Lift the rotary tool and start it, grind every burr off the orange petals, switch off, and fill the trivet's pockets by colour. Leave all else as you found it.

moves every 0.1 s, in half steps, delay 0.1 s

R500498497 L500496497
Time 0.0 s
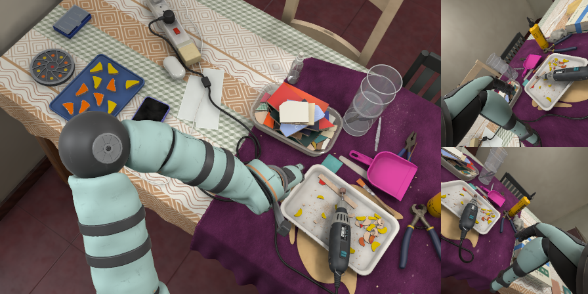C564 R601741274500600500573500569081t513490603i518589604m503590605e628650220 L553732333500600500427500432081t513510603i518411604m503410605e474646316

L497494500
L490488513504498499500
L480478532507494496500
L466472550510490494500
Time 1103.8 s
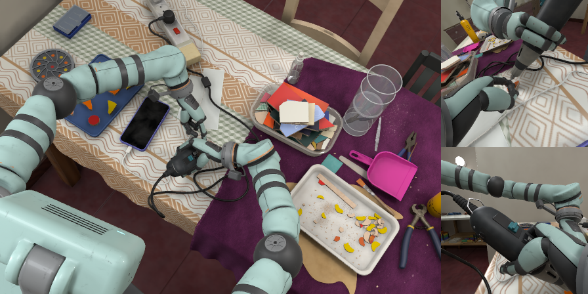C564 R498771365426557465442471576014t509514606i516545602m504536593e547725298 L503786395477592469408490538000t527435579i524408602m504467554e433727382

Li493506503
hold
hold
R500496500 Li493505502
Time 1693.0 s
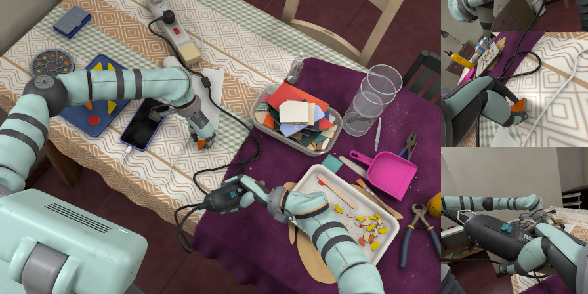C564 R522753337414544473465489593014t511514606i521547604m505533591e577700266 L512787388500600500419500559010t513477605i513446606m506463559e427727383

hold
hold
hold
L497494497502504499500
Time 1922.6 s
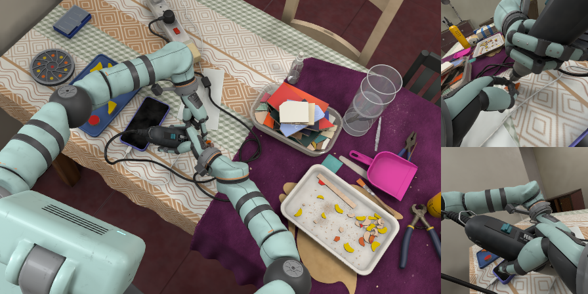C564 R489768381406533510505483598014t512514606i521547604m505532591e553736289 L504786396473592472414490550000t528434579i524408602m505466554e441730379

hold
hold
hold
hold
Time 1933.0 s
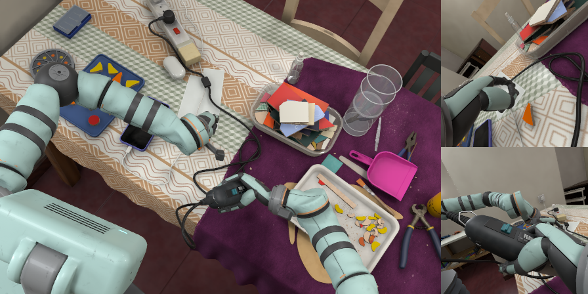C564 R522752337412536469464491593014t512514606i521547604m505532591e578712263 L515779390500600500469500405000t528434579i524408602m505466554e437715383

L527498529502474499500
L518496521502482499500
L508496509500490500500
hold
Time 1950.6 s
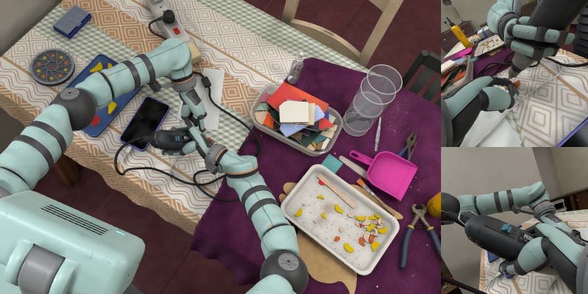C564 R491767378405531496490481598014t512514606i521547604m505532591e551734292 L503786399474592471414491550000t528434579i524407602m505466554e442730378

hold
hold
hold
Li494511502
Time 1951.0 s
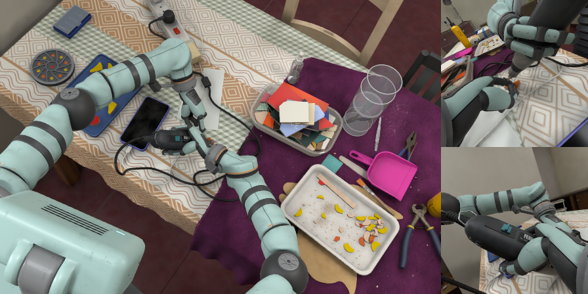C564 R491767378405531496490481598014t512514606i521547604m505532591e551734292 L503786399474592471414491550000t528434579i524407602m505466554e442730378

hold
hold
Li494512503
Li494513503
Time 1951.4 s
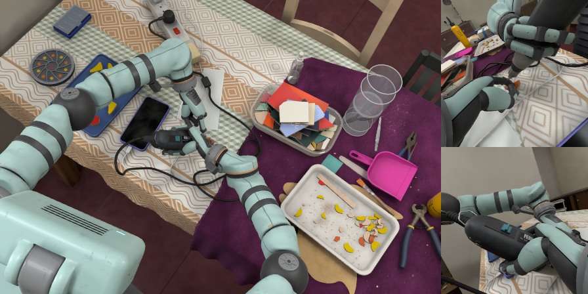C564 R491767378405531496490481598014t512514606i521547604m505532591e551734292 L503786398474592472414491550000t528434579i524407601m505466554e442730378

hold
hold
hold
hold
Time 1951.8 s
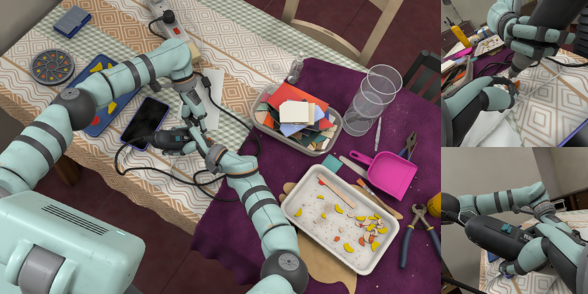C564 R491767378405531496490481598014t512514606i521547604m505532591e551734292 L503786398474592472414491550000t528434579i524408601m505466554e442730378

R501496502
Li494512504
hold
Li494513504
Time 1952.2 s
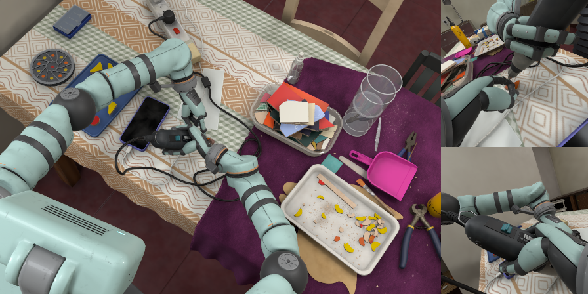C564 R491767379405531496490481598014t512514606i521547604m505532591e551734292 L503786398474592472414491550000t528434579i524408601m505466554e442730378

hold
hold
hold
hold
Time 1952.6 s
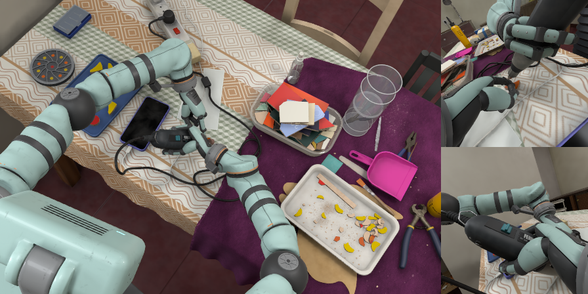C564 R491767379405531496490481598014t512514606i521547604m505532591e551734292 L503786398474592471414491550000t528434579i524407602m505466554e442730378

R500498500
Li494514504
hold
hold
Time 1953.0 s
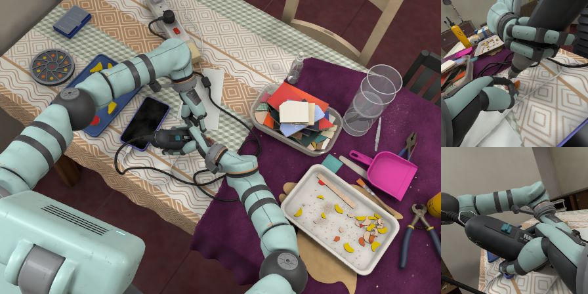C564 R491767379405531496490481598014t512514606i521547604m505532591e551734292 L503786398474592471414491550000t528434579i524408602m505466554e442730378

hold
hold
hold
hold
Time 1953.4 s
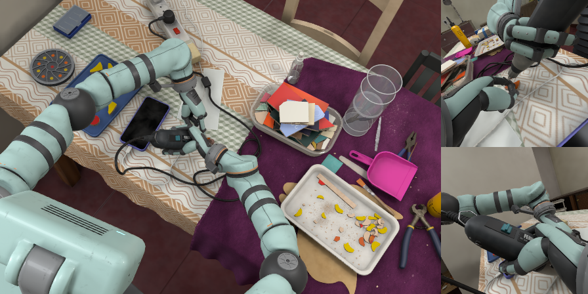C564 R491767379405531496490481598014t512514606i521547604m505532591e551734292 L503786398474592471414491550000t528434579i524408602m505466554e442730378

hold
hold
hold
hold
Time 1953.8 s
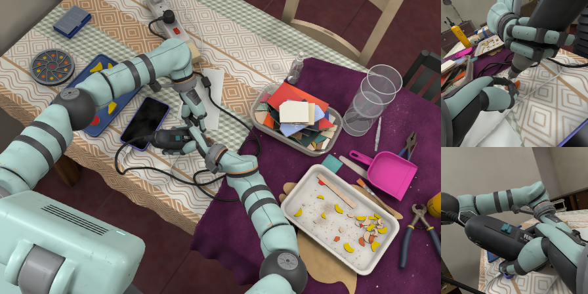C564 R491767379405531496490481598014t512514606i521547604m505532591e551734292 L503786398474592471414491550000t528434579i524408602m505466554e442730378

hold
Li493513503
hold
hold
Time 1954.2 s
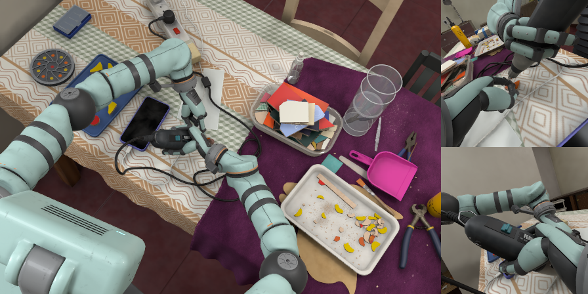C564 R491767379405531496490481598014t512514606i521547604m505532591e551734292 L503786398474592471414491550000t528434579i524408602m505466554e442730378

hold
hold
hold
hold
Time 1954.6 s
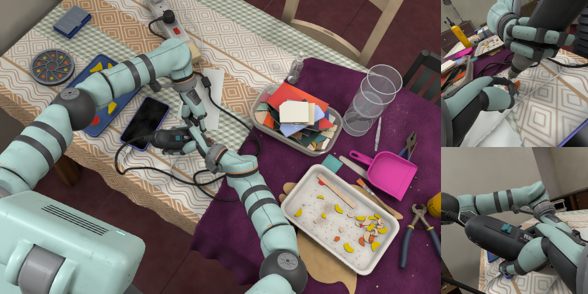C564 R491767379405531496490481598014t512514606i521547604m505532591e551734292 L503786398474592471414491550000t528434579i524408602m505466554e442730378

hold
R501496502 Li493512503
hold
hold
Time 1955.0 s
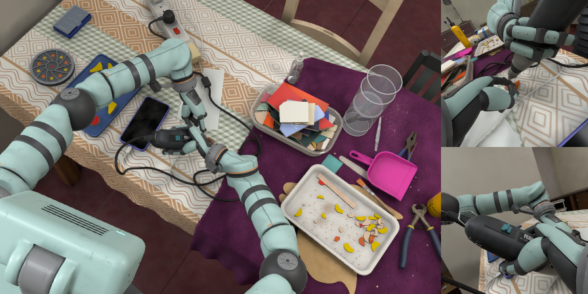C564 R491767379405531496490481598014t512514606i521547604m505532591e550734292 L503786398474592471414491550000t528434579i524408602m505466554e442730378

hold
hold
hold
hold
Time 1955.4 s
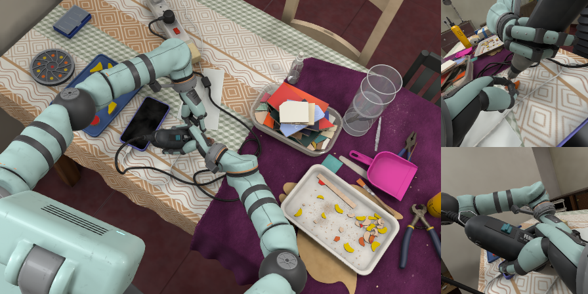C564 R491767379405531496490481598014t512514606i521547604m505532591e550734292 L503786398474592471414491550000t528434579i524408602m505466554e442730378

hold
hold
hold
hold
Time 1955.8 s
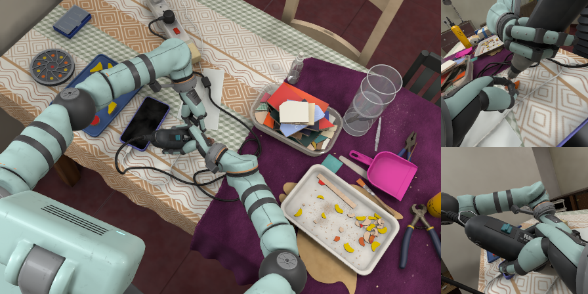C564 R491767379405531496490481598014t512514606i521547604m505532591e550734292 L503786398474592471414491550000t528434579i524408602m505466554e442730378

hold
hold
hold
hold
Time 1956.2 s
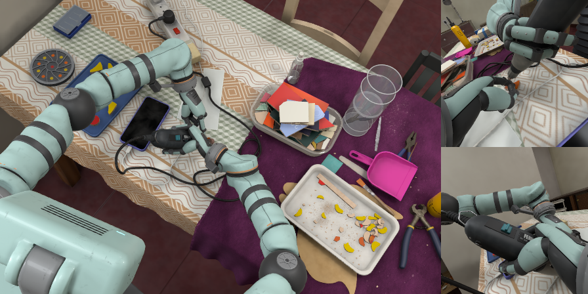C564 R491767379405531496490481598014t512514606i521547604m505532591e550734292 L503786398474592471414491550000t528434579i524408602m505466554e442730378

hold
hold
Li493511503
hold
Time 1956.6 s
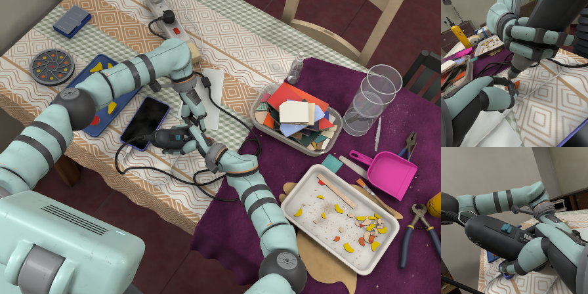C564 R491767379405531496490481598014t512514606i521547604m505532591e550734292 L503786398474592471414491550000t528434579i524408602m505466554e442730378

hold
hold
hold
R503498500
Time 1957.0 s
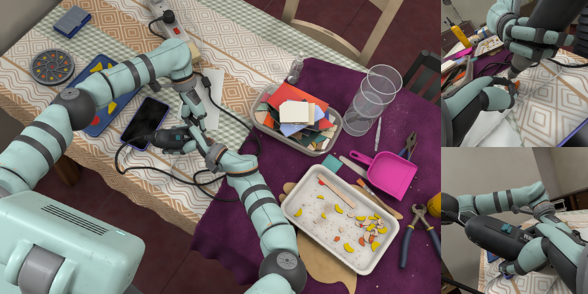C564 R491767379405531496490481598014t512514606i521547604m505532591e550734292 L503786398474592471414491550000t528434579i524408602m505466554e442730378

hold
hold
hold
hold
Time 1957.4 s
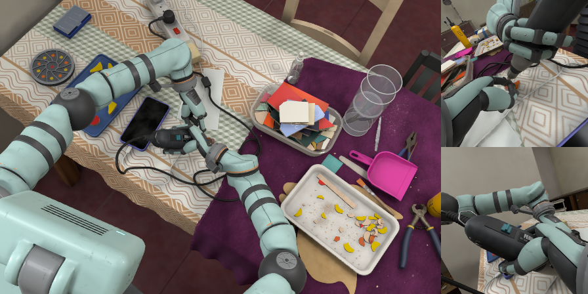C564 R491767379405531496490481598014t512514606i521547604m505532591e550734292 L503786398474592471414491550000t528434579i524408602m505466554e442730378

hold
R500496497
hold
R502496499
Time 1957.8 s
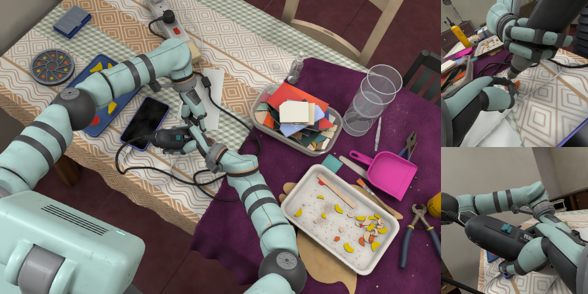C564 R491767379405531496490481598014t512514606i521547604m505532591e550734292 L503786398474592471414491550000t528434579i524408602m505466554e442730378

hold
hold
hold
hold
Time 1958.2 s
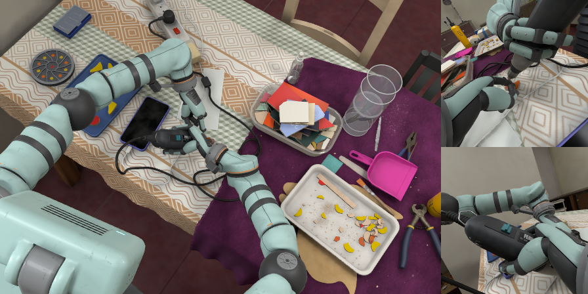C564 R491767379405531496490481598014t512514606i521547604m505532591e550734292 L503786398474592471414491550000t528434579i524408602m505466554e442730378

hold
hold
hold
Li493510503
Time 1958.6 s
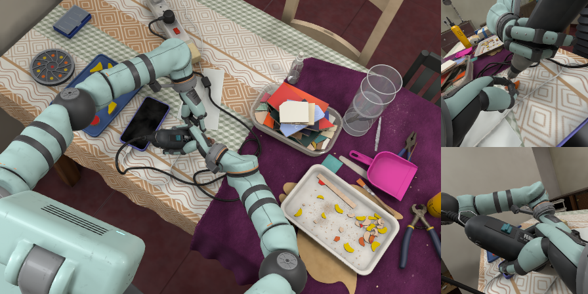C564 R491767379405531496490481598014t512514606i521547604m505532591e550734292 L503786398474592471414491550000t528434579i524408602m505466554e442730378

hold
hold
hold
hold
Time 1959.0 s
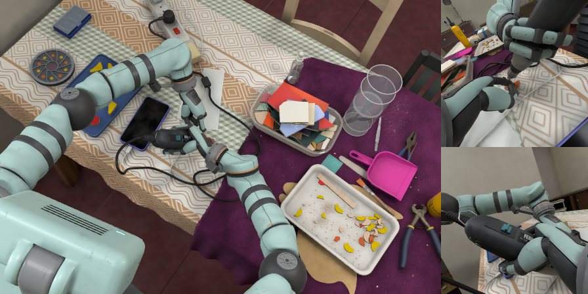C564 R491767379405531496490481598014t512514606i521547604m505532591e550734292 L503786399474592471414491550000t528434579i524407602m505466554e442730378

hold
R503496500
Li492511503
hold
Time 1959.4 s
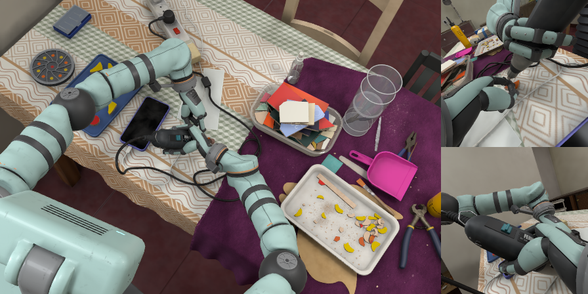C564 R491767379405531496490481598014t512514606i521547604m505532591e550734292 L503786399474592472414491550000t528434579i524407602m505466554e442730378

hold
hold
R500498500
Li493512503
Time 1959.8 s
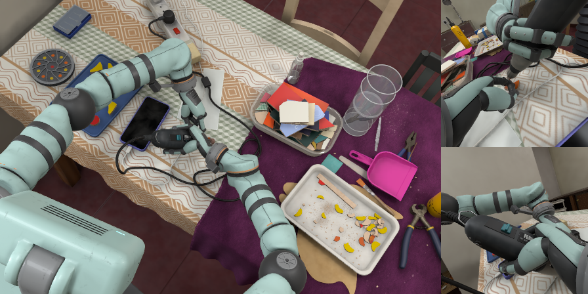C564 R491767379405531496490481598014t512514606i521547604m505532591e550734292 L503786398474592472414491550000t528434579i524407602m505466554e442730378

hold
R503496497
R506494495499498498500
R511492488
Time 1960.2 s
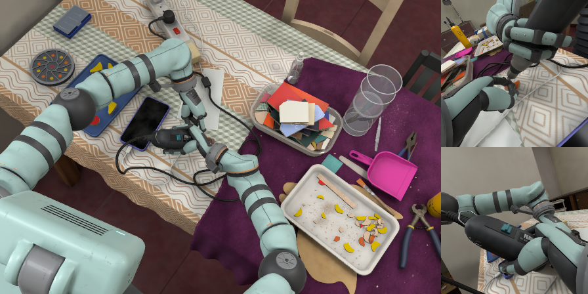C564 R491768379405531496490481598014t512514606i521547604m505532591e550734292 L503786398474592471414491550000t528434579i524408602m505466554e442730378

R522484471499496498500
R535476452499492498500
R548470439496488498500
R553466429495486497500 L495514497
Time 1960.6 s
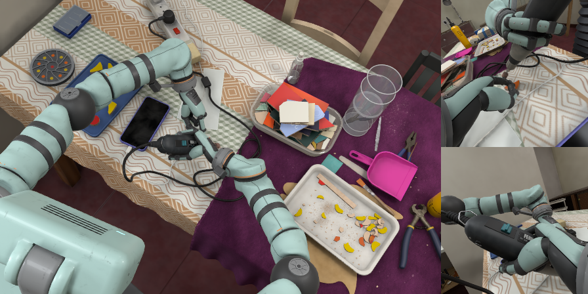C564 R496765373406532493487482598014t512514606i521547604m505532591e557731288 L503786398474592471414491550000t528434579i524408602m505466554e442730378

R556464427495486497500 L495506497
R556464427496484498500 L495494497508500509500
R554464425496484498500 L496482498508494509500
R552462425495484497500 L499474496508484506500e469480516
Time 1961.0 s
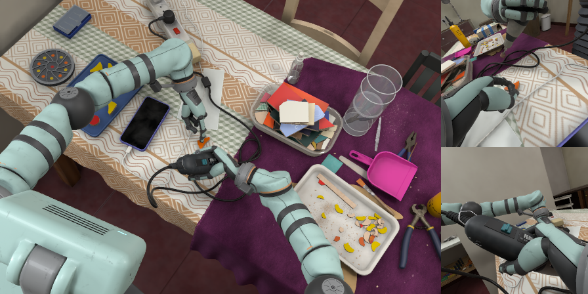C564 R509758355408533482476486596014t512514606i521547604m505532591e572719274 L503785398472592473414488550000t528434579i520413604m505466554e440730379

R550462426496484495500 L501476492511468504500i501500501e449482520
R545464430497486497500 L502484487513454502500i504492498
R536472446497488497500 L507490486514446501500i506492498
R523482465 L508494488514444501500i505493498
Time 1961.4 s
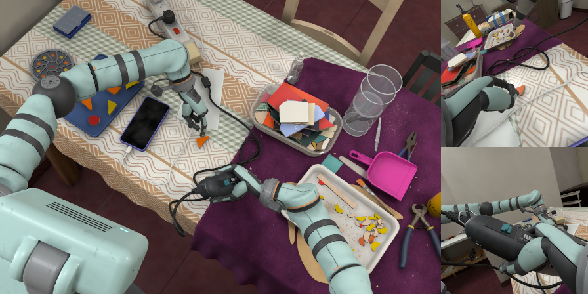C564 R518752341410535473468489594014t512514606i521547604m505532591e577713265 L503782398475593473406483529000t528434579i519415605m505466554e430726383

R513490484497494500500 L509494489514446501500i503496498
L508494488513446500500
L508494488514446498500
R497496497 L508494488516446500500i500499500
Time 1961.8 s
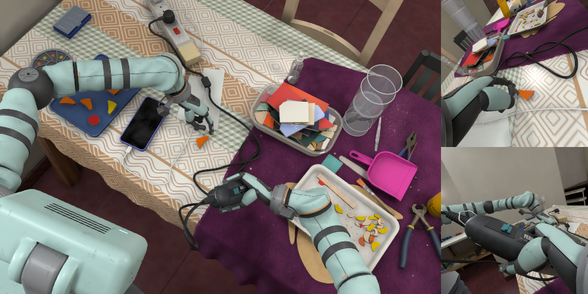C564 R522750337411534469464490593014t512514606i521547604m505532591e578710263 L506781395487596476404482481000t528434579i524408602m505466554e418721385

L508494485514446501500
L510492487513446500500
L511494488513444500500
L510494487514444501500
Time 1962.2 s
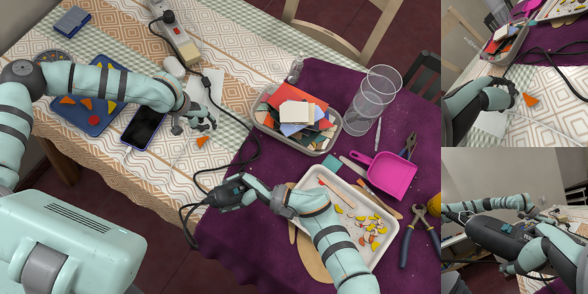C564 R522750337411534469464490593014t512514606i521547604m505532591e578710263 L509780393495598483420486442000t528434579i524408602m505466554e420717385

L510494487514446501500
L510494487514446501500
L510494487514444501500
L511494488514446501500
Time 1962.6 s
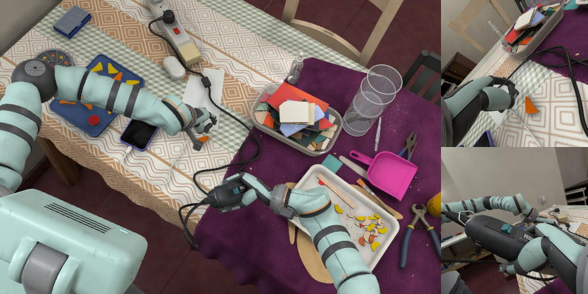C564 R522750337411534469464491593014t512514606i521547604m505532591e578710263 L511780391499600492450493414000t528434579i524408602m505466554e428717385

L509494489511456501500
L505494490508468501500
L500496494506484500500
hold
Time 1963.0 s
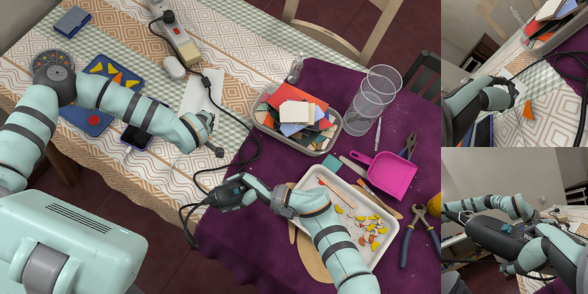C564 R522750337411534469464490593014t512514606i521547604m505532591e578710263 L513779389500600499476499403000t528434579i524408602m505466554e436717383

hold
hold
hold
hold
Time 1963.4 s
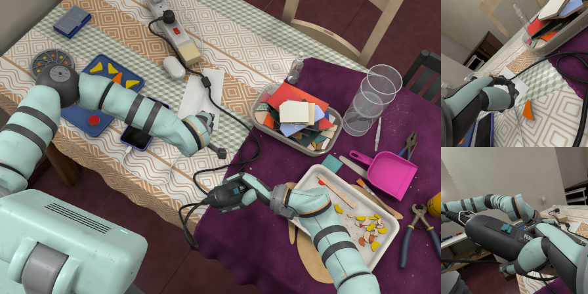C564 R522750337411534469464490593014t512514606i521547604m505532591e578710263 L513779389500600500478500402000t528434579i524408602m505466554e436717383

R496494498 L499498498499498498500
hold
L499498498500500500500
hold
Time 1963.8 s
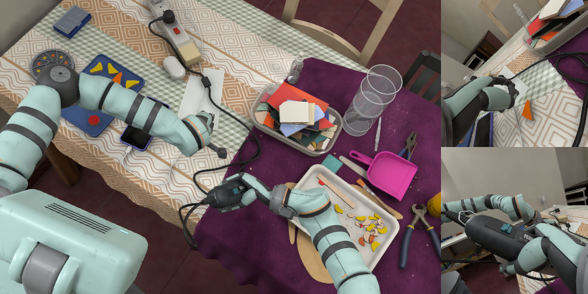C564 R522750337411534469464490593014t512514606i521547604m505532591e578710263 L513779389501600500479500402000t528434579i524408602m505466554e436717383

hold
hold
L506496508500498500500
L517496520500494500500e523498493
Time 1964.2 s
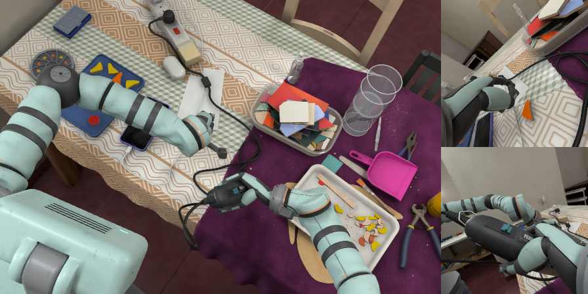C564 R522750337411534469464490593014t512514606i521547604m505532591e578710263 L513779389500600500478500402000t528434579i524408602m505466554e437717383

L527496532500490500500
L535496541500488500500
L530496535500490500500
L521496524503492500500
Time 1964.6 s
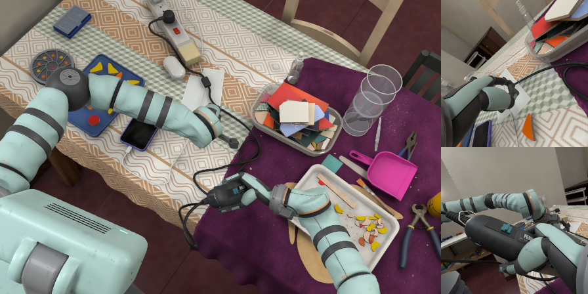C564 R522750337411534469464490593014t512514606i521547604m505532591e578710263 L520779397500600499486499401000t528434579i524408602m505466554e444717380

L509496511
hold
hold
L497496500
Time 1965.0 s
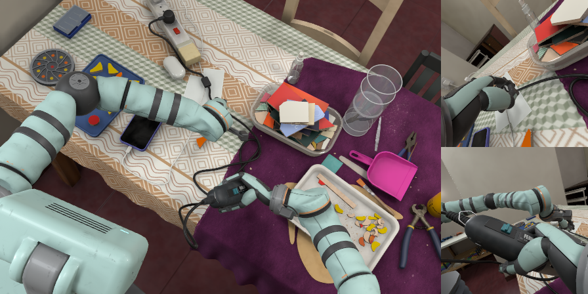C564 R522750337411534469464490593014t512514606i521547604m505532591e578710263 L522779400499600500488500401000t528434579i524408602m505466554e446717379

hold
L496496498499506498500
L490496498496516498500
L483498499492530499500
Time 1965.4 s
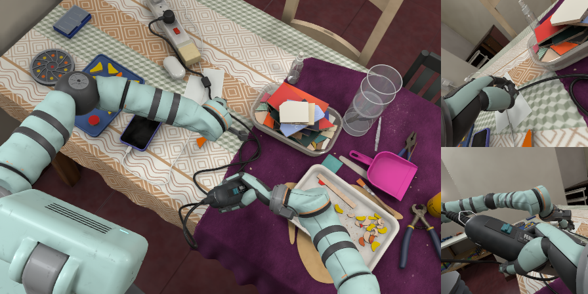C564 R522750337411534469464490593014t512514606i521547604m505532591e578710263 L522779400500600500487500401000t528434579i524408602m505466554e445717380

L479500500489544499500
L477498501486552496500
L474498501485556497500
L476498499485558497500
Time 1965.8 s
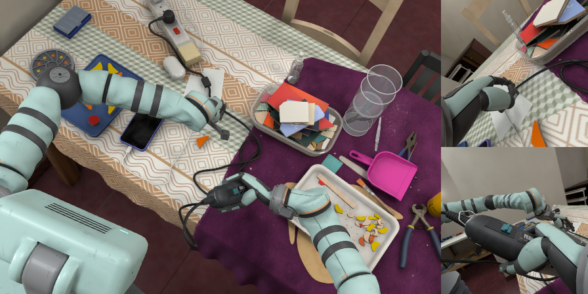C564 R522750337411534469464490593014t512514606i521547604m505532591e578710263 L518780400499600491453491412000t528434579i524408602m505466554e431718384

L477500501485556497500
L477500501485556497500
L476500499485556497500
L476498499486558496500
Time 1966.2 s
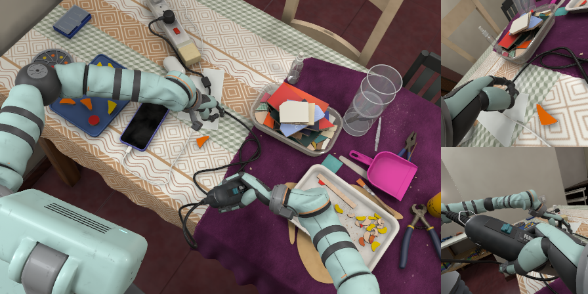C564 R522750337411534469464490593014t512514606i521547604m505532591e578710263 L514780400495598482424484437000t528434579i524408602m505466554e424719385

L476500499486558496500
L477500498486556499500
L477500498486556499500
L477500498485558497500
